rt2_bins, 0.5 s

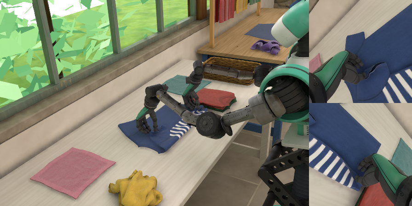R 575 -122 30, -40 -1 -92, 92 0 -40, 20, tips 15 29 125, 21 64 125, 4 64 125, -12 65 122, -28 67 110. L 652 169 33, -29 -1 -96, -96 0 29, 22, tips 15 -28 124, 21 -65 125, 4 -65 125, -13 -66 122, -28 -68 109. Base. Camera -169 1319 880, 51 -74 -45, -84 -54 -7

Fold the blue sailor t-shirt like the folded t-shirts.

0 139 128 127 129 94 127 177 129 126 128 128 130 128 128 130 128 128 131 128 128 130 128 141 128 127 126 100 128 173 128 130 128 128 126 128 128 125 128 128 126 128 128 126 128 128 128 128
